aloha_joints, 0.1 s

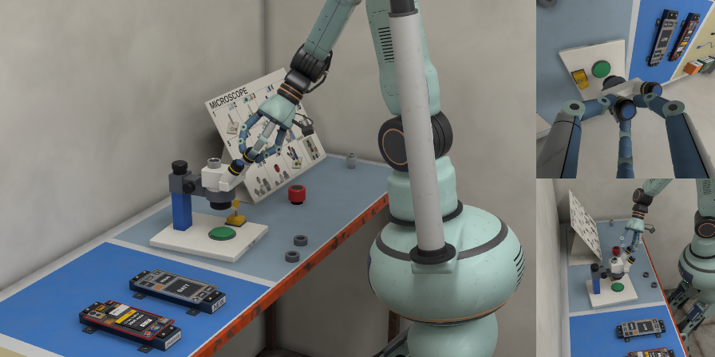R joints 32 -1 137 65 47 -130, 352 -46 990, 44 44 -79, 52 59 62, 27, tips 0 -23 146, 18 10 146, -19 10 146. Torso joints 236. Base. Camera -305 1759 1683, 30 -88 -37, -95 -32 -1
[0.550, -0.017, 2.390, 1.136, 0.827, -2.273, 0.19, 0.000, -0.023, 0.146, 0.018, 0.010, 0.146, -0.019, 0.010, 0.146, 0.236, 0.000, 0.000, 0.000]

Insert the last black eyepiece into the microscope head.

[0.543, -0.002, 2.387, 1.150, 0.818, -2.283, 0.09, 0.000, -0.006, 0.139, 0.002, -0.001, 0.137, 0.000, -0.003, 0.135, 0.236, 0.000, 0.000, 0.000]
